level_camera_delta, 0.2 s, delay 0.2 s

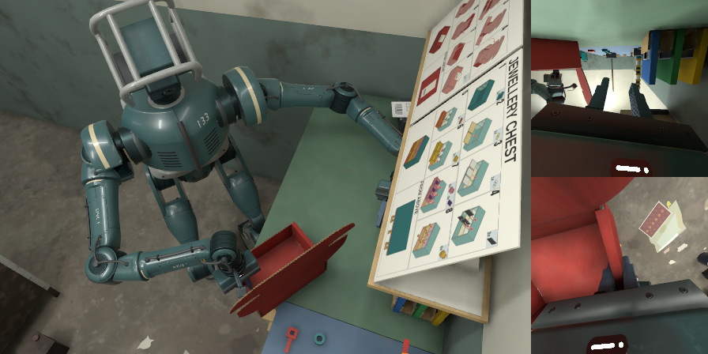R -159 1002 353, 11 98 -16, -83 0 -56, 12. L 236 937 494, -42 26 -87, 85 -24 -48, 36. Base. Camera 1041, -9 81 59, 99 11 0

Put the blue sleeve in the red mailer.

R500501500500500501494 L555522452504482528500 B500500500
